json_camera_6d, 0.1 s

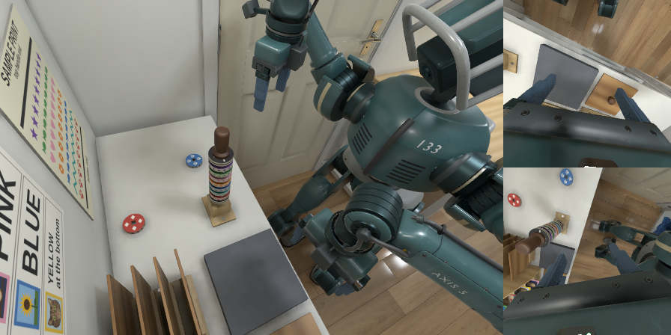R 40 -154 510, -12 61 78, 54 -62 57, 80. L 131 188 478, -13 62 77, 60 67 -43, 110. Base. Camera 637, 13 -62 -77
{"right": {"position": [0.040, -0.154, 0.510], "rotation": [-0.830, -0.495, 0.257, 0.545, -0.618, 0.567], "gripper": 0.080}, "left": {"position": [0.131, 0.188, 0.478], "rotation": [0.787, -0.412, 0.460, 0.604, 0.668, -0.435], "gripper": 0.110}, "base": [0.000, 0.000, 0.000]}

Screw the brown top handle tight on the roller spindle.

{"done": true}
